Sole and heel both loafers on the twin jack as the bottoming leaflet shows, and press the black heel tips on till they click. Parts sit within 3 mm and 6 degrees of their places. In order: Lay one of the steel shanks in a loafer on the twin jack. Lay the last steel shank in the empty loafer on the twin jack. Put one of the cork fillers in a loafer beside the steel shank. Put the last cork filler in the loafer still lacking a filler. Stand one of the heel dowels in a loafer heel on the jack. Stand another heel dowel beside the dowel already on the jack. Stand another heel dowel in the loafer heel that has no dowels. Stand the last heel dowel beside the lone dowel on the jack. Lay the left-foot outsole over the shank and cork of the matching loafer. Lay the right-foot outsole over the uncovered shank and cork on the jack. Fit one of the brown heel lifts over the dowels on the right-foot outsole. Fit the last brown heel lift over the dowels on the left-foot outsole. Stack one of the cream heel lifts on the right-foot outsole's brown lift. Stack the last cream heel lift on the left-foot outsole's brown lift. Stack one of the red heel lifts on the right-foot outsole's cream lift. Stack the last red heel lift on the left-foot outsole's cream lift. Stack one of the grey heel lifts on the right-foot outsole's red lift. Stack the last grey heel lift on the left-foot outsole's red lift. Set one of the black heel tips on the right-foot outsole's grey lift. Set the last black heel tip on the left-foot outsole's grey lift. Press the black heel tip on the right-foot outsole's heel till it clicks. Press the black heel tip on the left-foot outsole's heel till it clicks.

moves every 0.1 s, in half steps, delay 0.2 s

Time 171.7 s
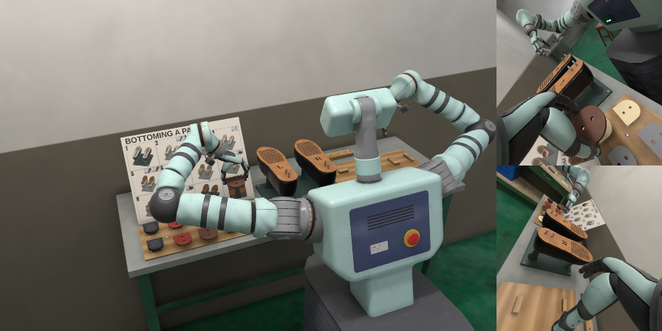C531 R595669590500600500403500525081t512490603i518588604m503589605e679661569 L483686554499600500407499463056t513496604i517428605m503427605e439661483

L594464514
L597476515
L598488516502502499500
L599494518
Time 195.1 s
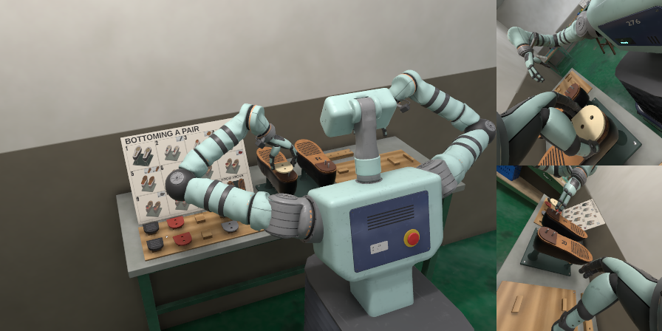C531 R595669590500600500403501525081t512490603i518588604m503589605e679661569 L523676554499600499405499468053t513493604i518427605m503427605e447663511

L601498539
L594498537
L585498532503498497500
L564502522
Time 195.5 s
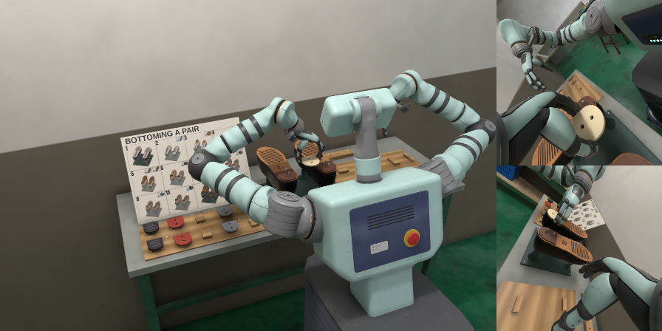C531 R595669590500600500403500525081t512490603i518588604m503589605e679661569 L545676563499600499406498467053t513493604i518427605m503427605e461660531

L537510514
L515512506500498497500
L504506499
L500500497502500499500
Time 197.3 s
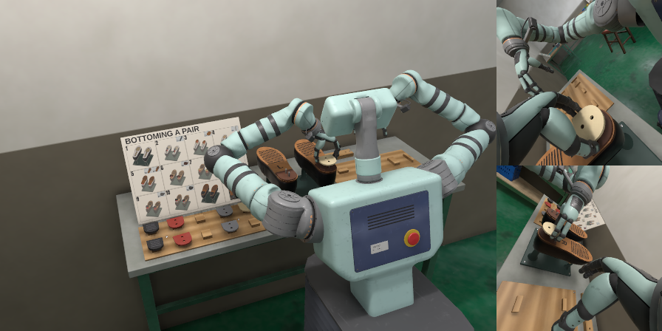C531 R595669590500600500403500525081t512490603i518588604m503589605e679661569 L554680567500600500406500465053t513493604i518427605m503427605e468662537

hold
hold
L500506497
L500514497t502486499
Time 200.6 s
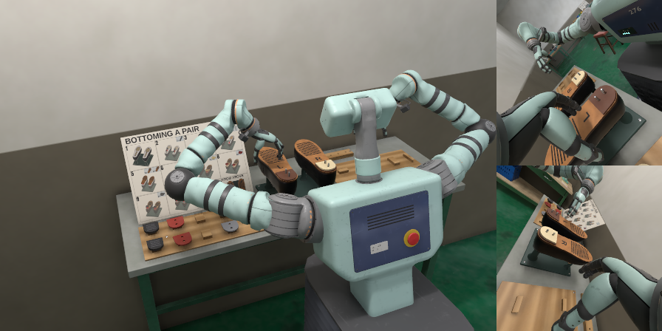C531 R595669590500600500403500525081t512490603i518588604m503589605e679661569 L501677562501600500404501472069t512502605i518420606m503420605e442663500

L462586495
L476592496500500503500
L482590497
L487580497
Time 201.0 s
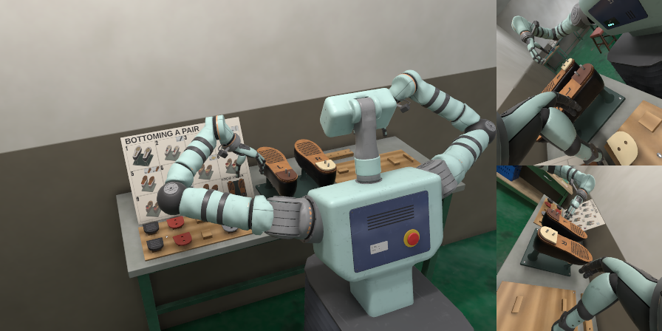C531 R595669590500600500403500525081t512490603i518588604m503589605e679661569 L489694561501600500404501473069t512502605i518420606m503420605e440668492

L492568496
L497550497
L500532497
L500514497
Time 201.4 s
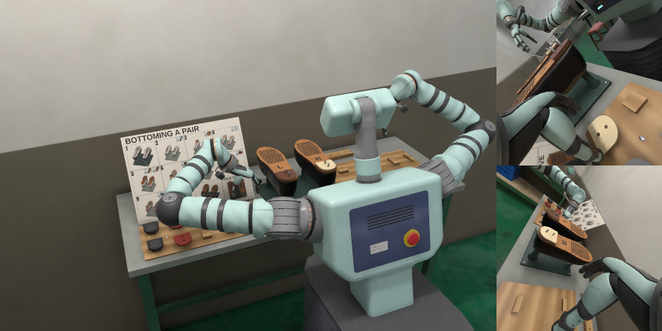C531 R595669590500600500403500525081t512490603i518588604m503589605e679661569 L487711561500600500404500473069t512502605i518420606m503420605e439674489

hold
L502496499500502500500
hold
hold
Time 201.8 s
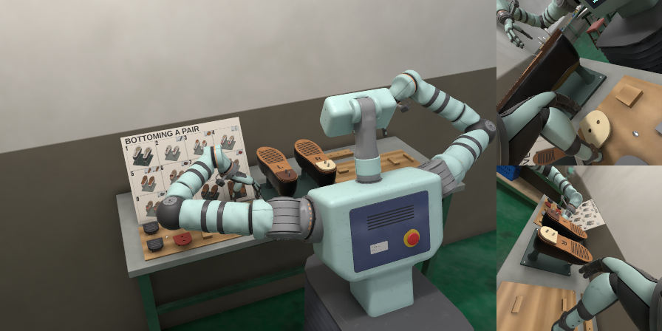C531 R595669590500600500403500525081t512490603i518588604m503589605e679661569 L487714561500600500404500474069t512502605i518420606m503420605e439675489

hold
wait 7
L503512500500498500500
L503526500
L502528499
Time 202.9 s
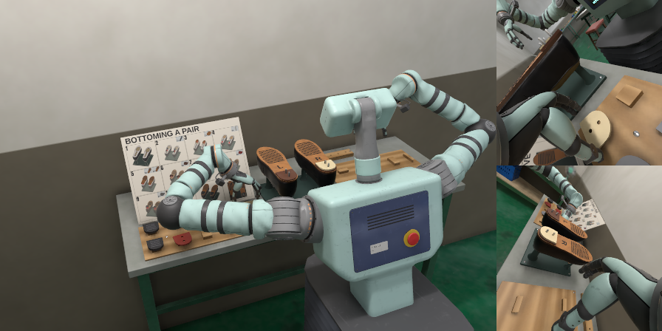C531 R595669590500600500403500525081t512490603i518588604m503589605e679661569 L487715561500600500403500474069t512502605i518420606m503420605e439675490

L502520499501500502500
L502510499
hold
hold
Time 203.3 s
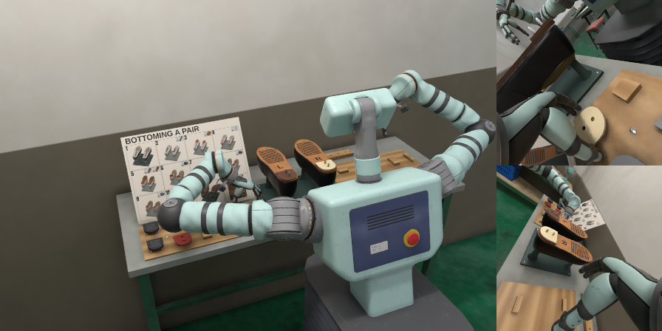C531 R595669590500600500403500525081t512490603i518588604m503589605e679661569 L487720562500600500404500473069t512502605i518420606m503420605e439678490

hold
Lt500495500i500504500m500505500
hold
Li500504500m500505500
Lt500496500i500504500m500505500
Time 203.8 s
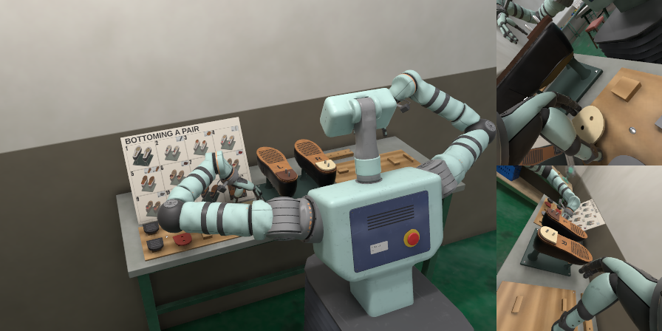C531 R595669590500600500403500525081t512490603i518588604m503589605e679661569 L487721562500600500404500473062t512498605i518423606m503423605e439678490

Lt500496500i500504500m500505500
Lt500496500i500504500m500505500
Lt500501500i500504500m500499500
Li500500499m500499500
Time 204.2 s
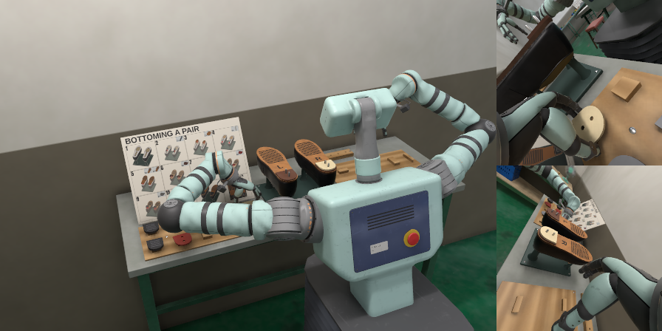C531 R595669590500600500403500525081t512490603i518588604m503589605e679661569 L487721562500600500404500473056t513496605i518427606m503428605e439678490

Lt500494500i500502500m500502500
Lt501487500i500505500m500504500
Lt501484499i500508500m500506499
hold
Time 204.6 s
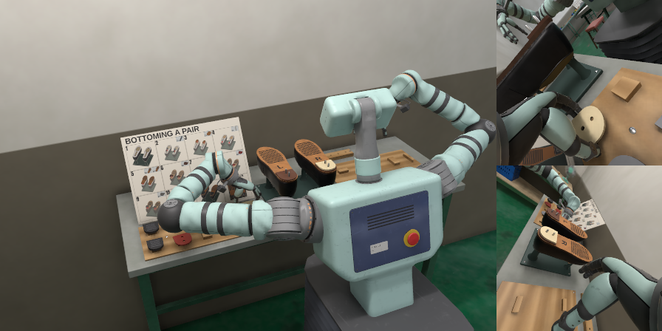C531 R595669590500600500403500525081t512490603i518588604m503589605e679661569 L487721562500600500404500473054t513495605i518428605m503428605e439678490

L500484497t500486499i500510500m500507499
L502462499
L506438498
L510418497500498500500
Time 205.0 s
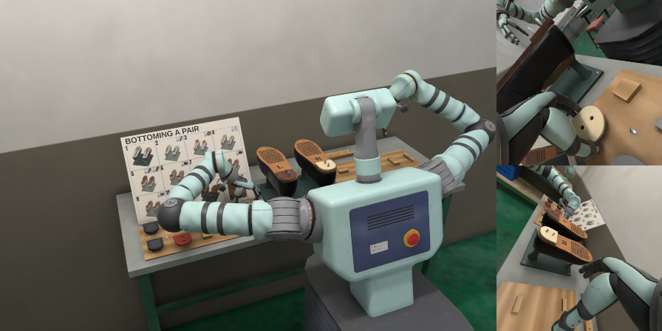C531 R595669590500600500403500525081t512490603i518588604m503589605e679661569 L487717562500600500404500473053t513494605i518429606m503428605e439676490

L513406494
L516402495
L519402495
L523404494500498500500
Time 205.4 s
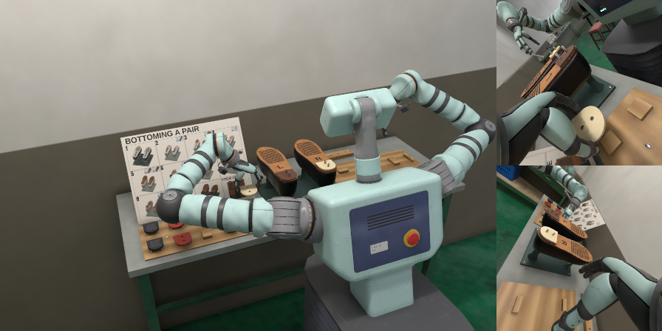C531 R595669590500600500403500525081t512490603i518588604m503589605e679661569 L490698561500600500404500473053t513494605i518429606m503428605e440669491

L537412491499496498500
L558428486499496498500
L577450484500494500500
L587474481500494500500
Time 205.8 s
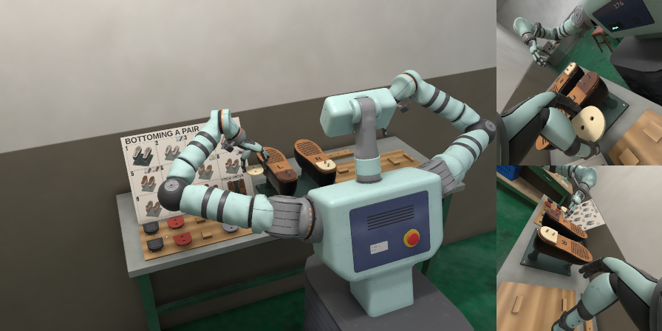C531 R595669590500600500403500525081t512490603i518588604m503589605e679661569 L498679559500600500405500470053t513494605i518429606m503428605e441662497

L586488479502494499500
L577496481500494497500
L558502486500496497500
L534510491
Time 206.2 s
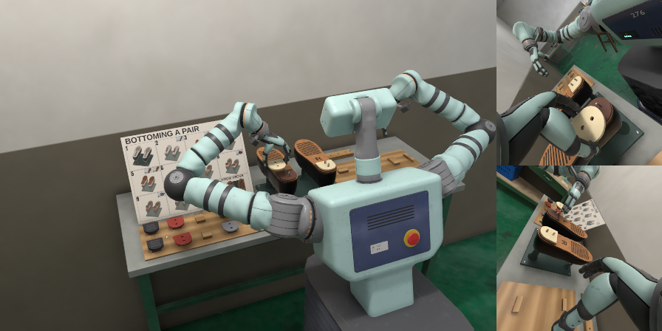C531 R595669590500600500403500525081t512490603i518588604m503589605e679661569 L516676556499600500406499466053t513494605i518429606m503428605e444662506

L513512494
hold
hold
hold
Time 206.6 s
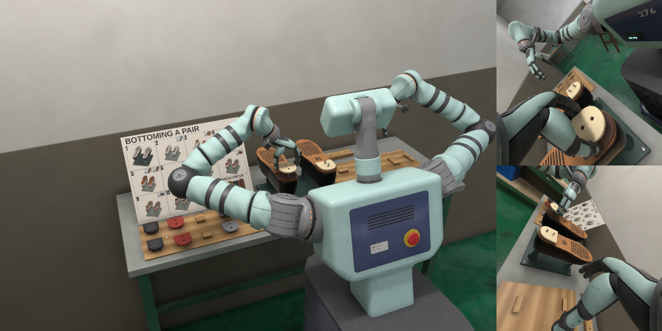C531 R595669590500600500403500525081t512490603i518588604m503589605e679661569 L521678555500600500406500465053t513494605i518429606m503428605e445663508

hold
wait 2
L502504499500498500500
L502510499500496500500
L502512499
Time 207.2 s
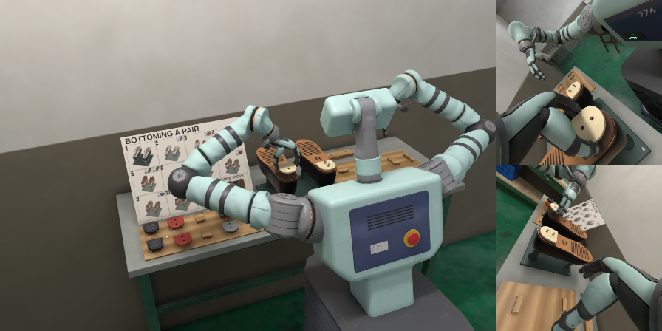C531 R595669590500600500403500525081t512490603i518588604m503589605e679661569 L521679555500600500407500465053t513494605i518429606m503428605e445663508

L500508500
L499504498
hold
hold
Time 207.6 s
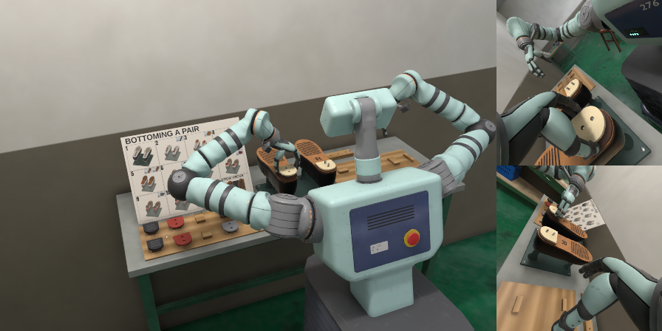C531 R595669590500600500403500525081t512490603i518588604m503589605e679661569 L521681555500600500407500463053t513494605i518429606m503428605e445664508

hold
L500506497
L500514497
L500510497
Lt502485499i499509499
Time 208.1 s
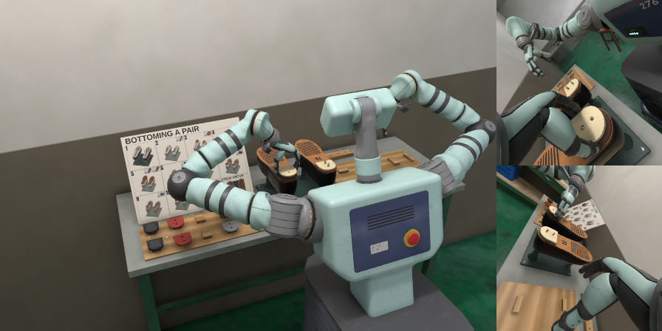C531 R595669590500600500403500525081t512490603i518588604m503589605e679661569 L521683555500600500407500463053t513494605i518429606m503428605e445665507

hold
hold
Lt500493500i500504500m500503500
Lt499500500i501500500m500499500
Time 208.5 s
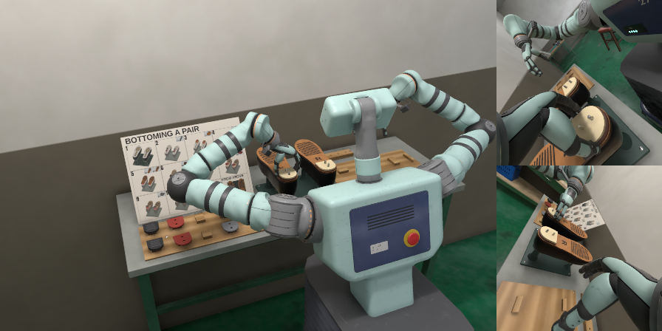C531 R595669590500600500403500525081t512490603i518588604m503589605e679661569 L521684555500600500407500463053t514494605i518429605m503428605e445666507

Lt499501500i501499500
Lt499501500i500498500m500498500
Lt500502500i500498500m500498500
Lt500502500i500497500m500497500
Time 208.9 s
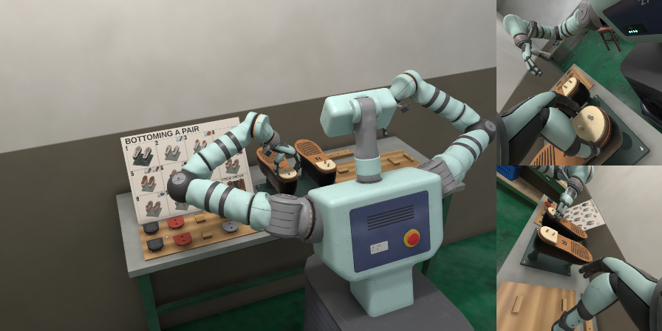C531 R595669590500600500403500525081t512490603i518588604m503589605e679661569 L521684555500600500407500463056t513496604i518428605m503427605e445666507

Lt500504500i500496500m500495500
Lt500503500i500496500
hold
hold
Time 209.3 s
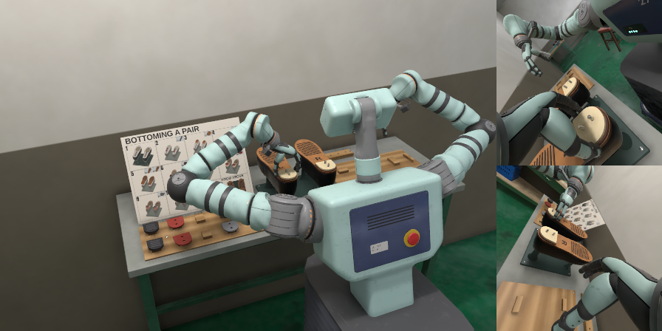C531 R595669590500600500403500525081t512490603i518588604m503589605e679661569 L521684555500600500407500463063t513499605i518424605m503423605e445666507

L499484498
L497462497
L477456488
L443466474
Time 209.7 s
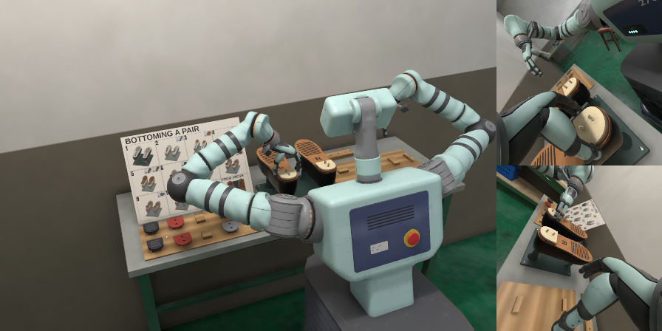C531 R595669590500600500403500525081t512490603i518588604m503589605e679661569 L521681555500600500407500464066t513500605i518422605m503421605e445664508

L419484463500498500500
L406500457
L404512457
L406522457498498501500
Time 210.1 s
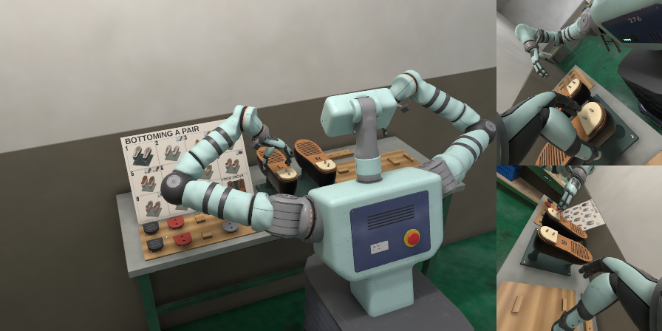C531 R595669590500600500403500525081t512490603i518588604m503589605e679661569 L508676550500600500407501463066t513500605i518422605m503421605e440660490

L409532458
L410540459500498503500
L410542459
L412544458498498501500e547422444
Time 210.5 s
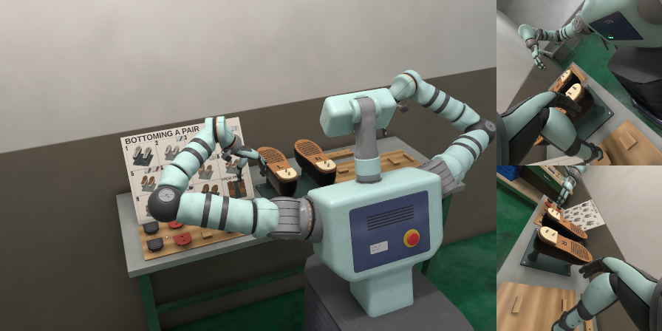C531 R595669590500600500403500525081t512490603i518588604m503589605e679661569 L487682541501600500408501462066t513500605i518422605m503421605e443648463

L413544459
L413544459
L413544459500498503500
L413544459
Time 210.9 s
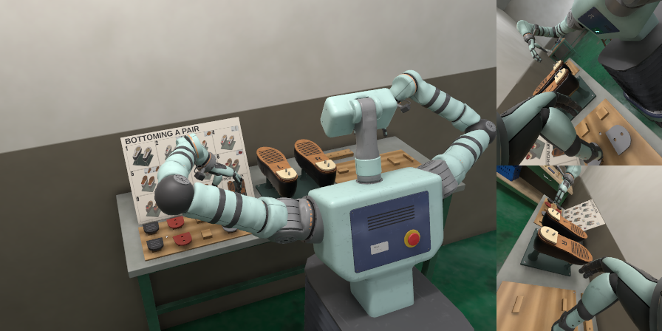C531 R595669590500600500403500525081t512490603i518588604m503589605e679661569 L468692533501600501408501460066t513500605i518422605m503421605e452635454

L415546461
L417546461497500503500
L421544463497498503500
L434544469
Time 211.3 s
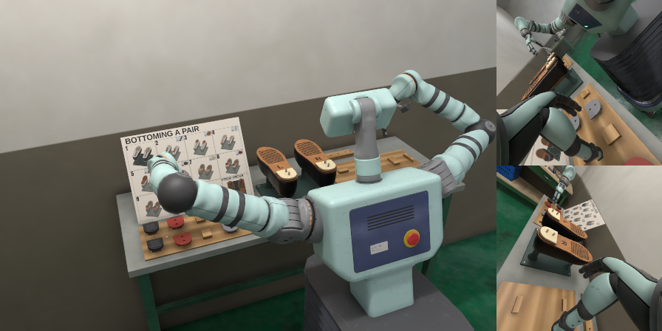C531 R595669590500600500403500525081t512490603i518588604m503589605e679661569 L448702525501600501409501459066t513500605i518422605m503421605e452635454

L457542478
L481536489
L497524497
hold
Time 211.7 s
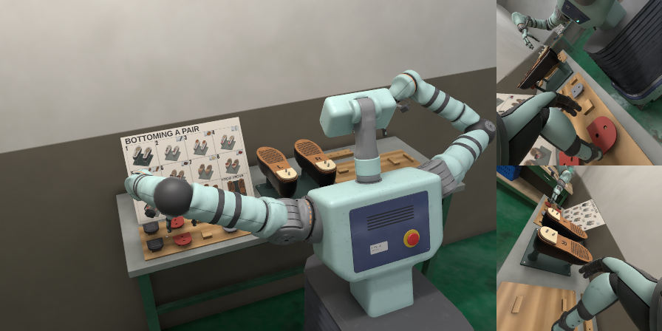C531 R595669590500600500403500525081t512490603i518588604m503589605e679661569 L436712519500600500409500458066t513500605i518422605m503421605e449639456

L504500499500500500500
hold
hold
hold
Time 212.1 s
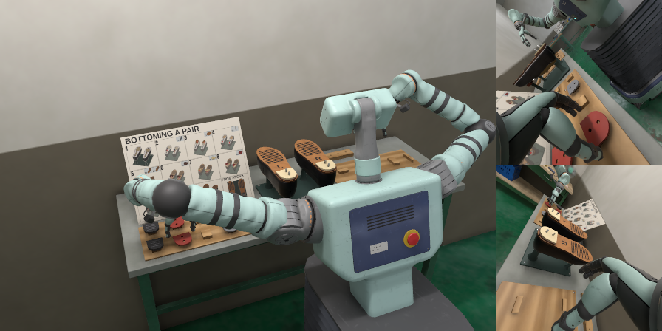C531 R595669590500600500403500525081t512490603i518588604m503589605e679661569 L436714519500600500409500458066t513500605i518422605m503421605e448640456

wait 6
L503512500
L503526503
L503526503
L503518500
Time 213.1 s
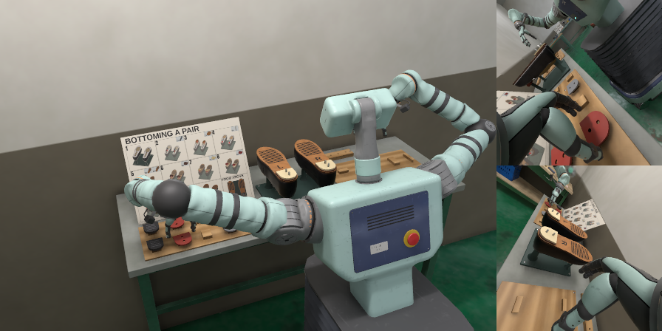C531 R595669590500600500403500525081t512490603i518588604m503589605e679661569 L436717519500600500409500459066t513500605i518422605m503421605e447642457

L502508499
hold
hold
L503498497t500497500i500503500m500503500
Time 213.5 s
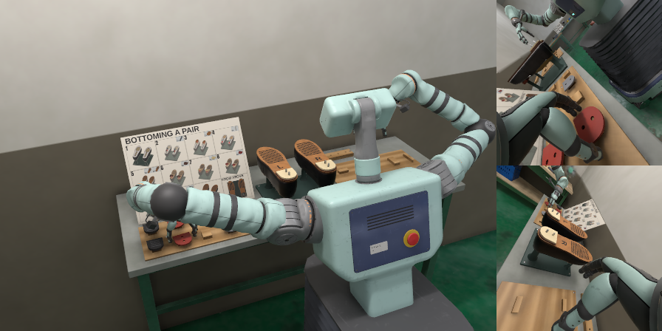C531 R595669590500600500403500525081t512490603i518588604m503589605e679661569 L436720520500600500409500459066t513500605i518422605m503421605e447643457

Lt500495500i500505500m500505500
hold
Lt500495500i500505500m500505500
Lt500495500i500505500m500505500
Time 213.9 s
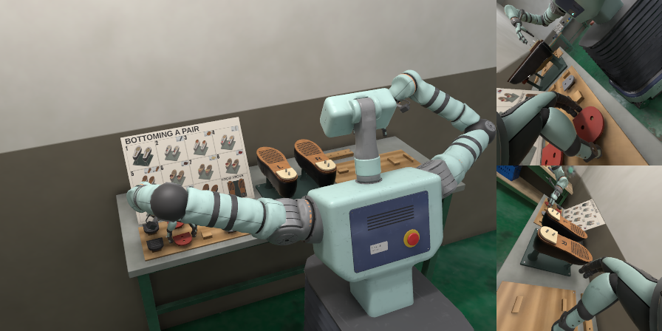C531 R595669590500600500403500525081t512490603i518588604m503589605e679661569 L436721520500600500409500458058t513496605i518426605m503425605e447643457

Lt500495500i500505500m500505500
Lt499500500i500501500m500505500
Lt500496500i500502500m500501500
Lt500490500i499505500m500501500
Lt501484499i499508499m500503499
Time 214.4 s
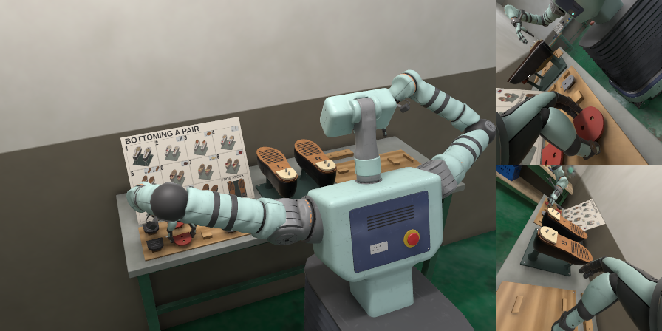C531 R595669590500600500403500525081t512490603i518588604m503589605e679661569 L436721520500600500409500458052t513494604i518430605m503429606e447643457

L502492499i499509499
L506472501i500510499m500506499
L517452505
L545444515500502500500
L571444525
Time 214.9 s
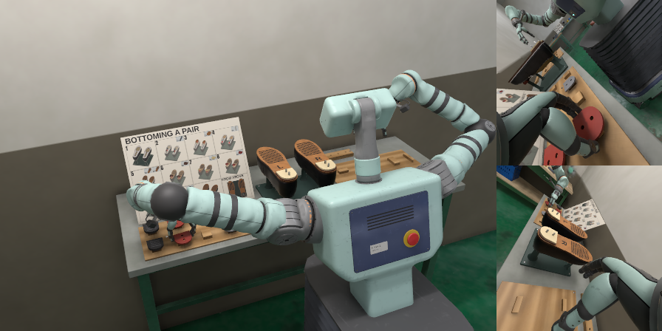C531 R595669590500600500403500525081t512490603i518588604m503589605e679661569 L437717520500600500409500459050t513492605i518430605m503429605e448641456

L582444531500502500500
L585444532e503496495
L585446532
L586446533502502499500
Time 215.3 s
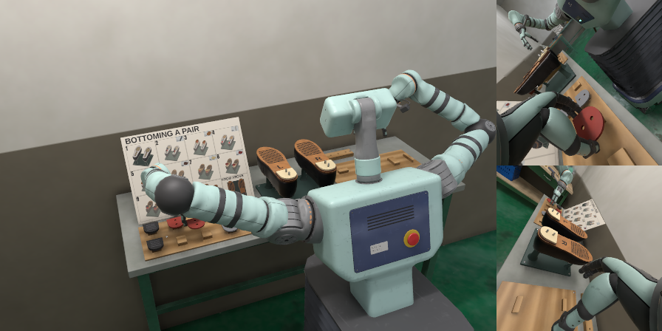C531 R595669590500600500403500525081t512490603i518588604m503589605e679661569 L452705526499600500408499460050t513493605i518430605m503429605e451636454

L585446532
L585444532500502497500
L586446533
L586446533
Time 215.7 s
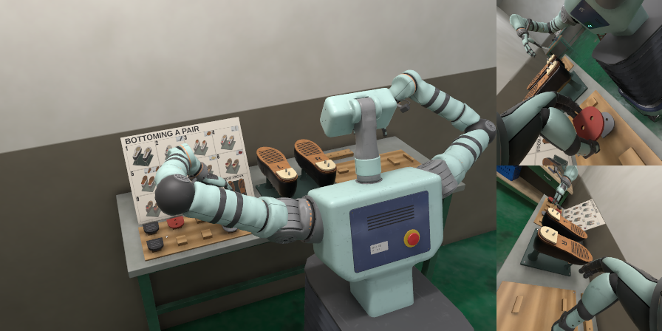C531 R595669590500600500403500525081t512490603i518588604m503589605e679661569 L470694533499600499408498461050t513493605i518430605m503429605e449638456

L585448532503502497500
L586450533e458594601
L589456534
L593464535500502497500
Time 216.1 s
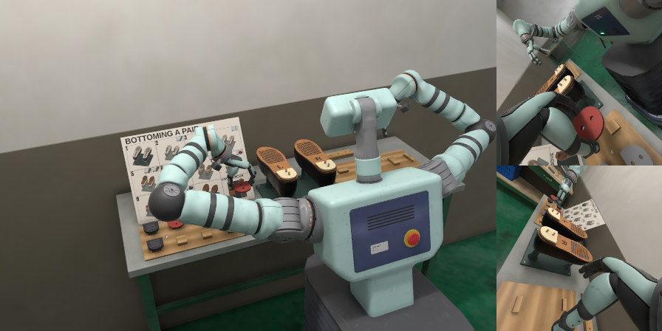C531 R595669590500600500403500525081t512490603i518588604m503589605e678661569 L489683541499600500408499462050t513493605i518430605m503429605e440655471

L596474536
L599484536502502499500
L599492536502502499500t500486498
L597496535502502499500
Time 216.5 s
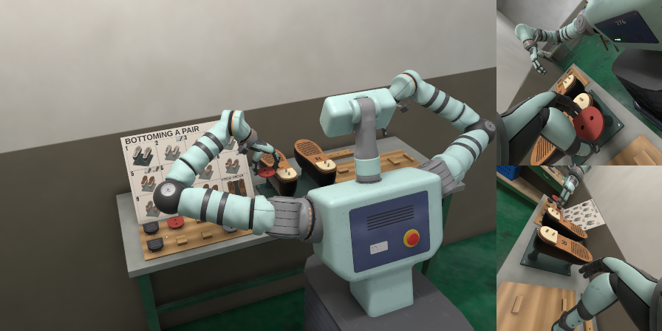C531 R595669590500600500403501525081t512490603i518588604m503589605e678661569 L509676549499600499407499463050t513493605i518430605m503429605e442662498

L596498536502502499500
L597498537
L596500536500502497500
L593500535
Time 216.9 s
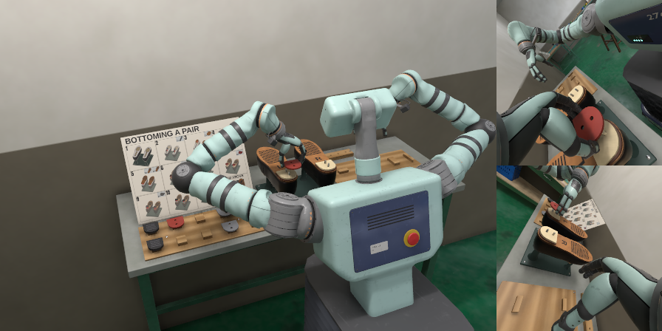C531 R595669590500600500403501525081t512490603i518588604m503589605e679661569 L530676557499600499407498464050t513493604i518430605m503429605e453661521

L583498533503502497500
L568500527503502497500
L544508516
L521514506
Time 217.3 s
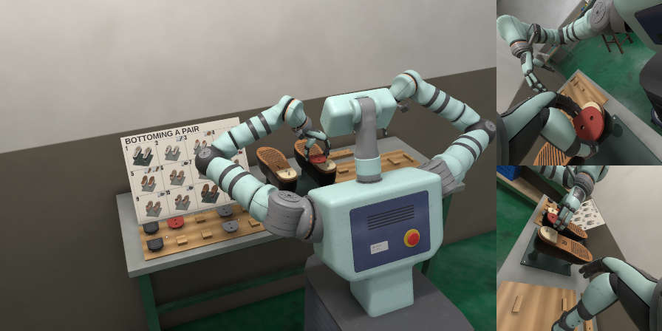C531 R595669590500600500403500525081t512490603i518588604m503589605e679661569 L550676565499600499406499466050t513493604i518430605m503429605e467659536

L504510502
L499502498
hold
hold
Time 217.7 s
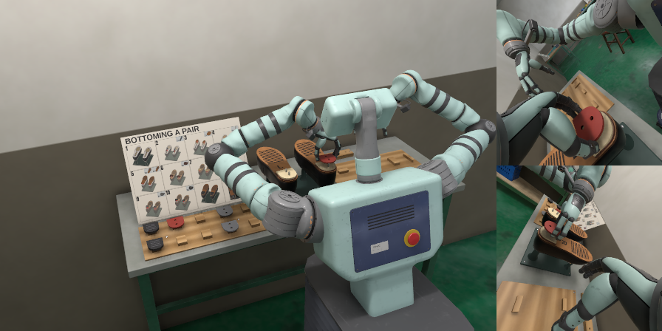C531 R595669590500600500403500525081t512490603i518588604m503589605e679661569 L555678567500600500406500466050t513493604i518430605m503429605e469660537

hold
hold
L496498498
hold
L497498497
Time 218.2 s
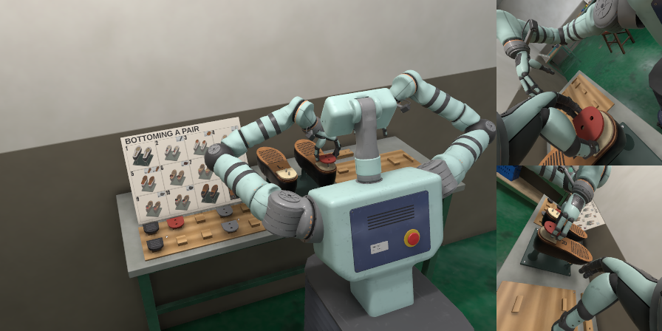C531 R595669590500600500403500525081t512490603i518588604m503589605e679661569 L555678567500600500406500466050t513493604i518430605m503429605e468660537

hold
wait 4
L500504497
L502510496
L500510497
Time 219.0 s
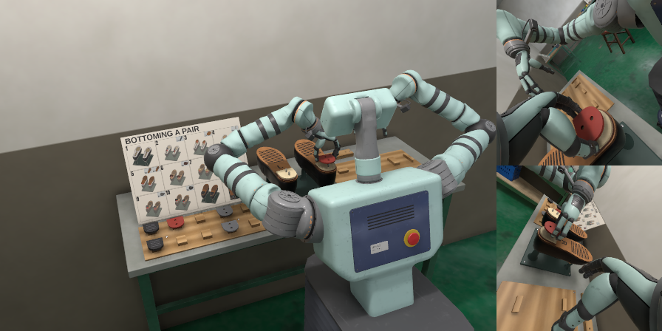C531 R595669590500600500403500525081t512490603i518588604m503589605e679661569 L554679567500600500406500466050t513493604i518430605m503429605e468661537

L499508498
L499510496
L499508496
L499504498
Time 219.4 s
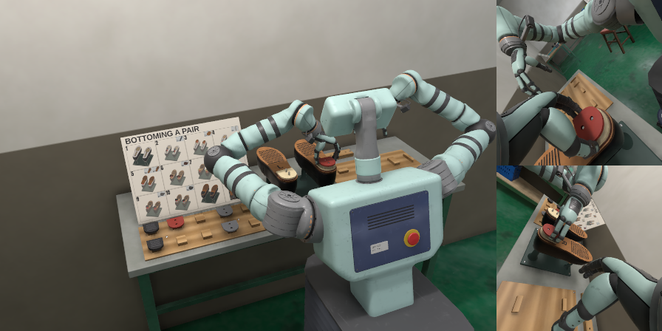C531 R595669590500600500403500525081t512490603i518588604m503589605e679661569 L555682567500600500406500466050t513493604i518430605m503429605e468662537

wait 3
Lt500493500i500505500m500503500
Lt500499500i500501500m500501500
Lt500501500i500499500m500499500
Lt500501500i500498500m500498500
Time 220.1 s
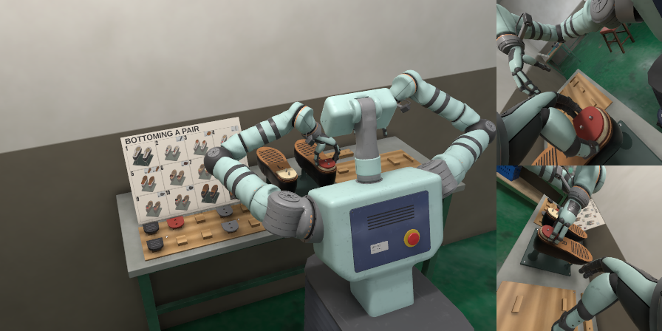C531 R595669590500600500403500525081t512490603i518588604m503589605e679661569 L555683567500600500406500466051t513493604i518430605m503429605e468663537

L499498496t500502500i500497500m500497500
Lt500502500i500497500m500497500
Lt500506500i500493500m500494500
Lt500505500
